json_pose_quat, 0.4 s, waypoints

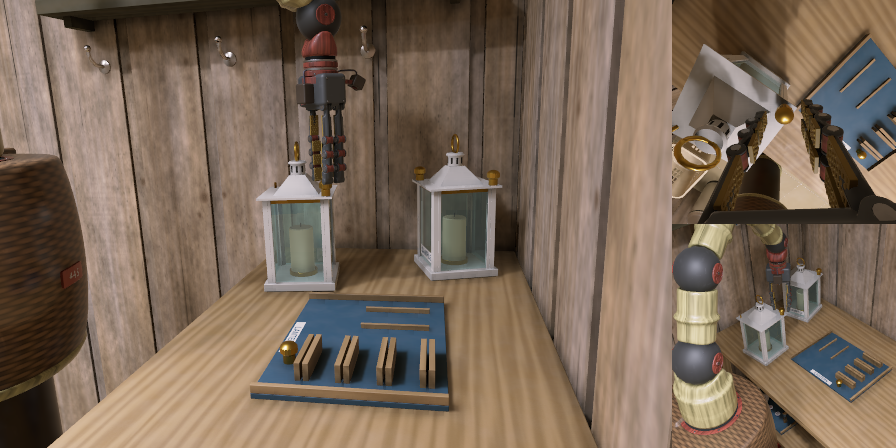R 608 209 240, 0 0 -100, 56 -83 0, 44. Base. Camera 636 -793 365, -1 97 -22, 100 0 -4
{"arm": {"position": [0.608, 0.209, 0.240], "rotation": [0.001, 0.956, 0.292, -0.003], "gripper": 0.044}, "base": [0.000, 0.000, 0.000]}

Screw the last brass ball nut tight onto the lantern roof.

{"arm": {"position": [0.604, 0.190, 0.265], "rotation": [0.002, 0.920, 0.391, -0.001]}}
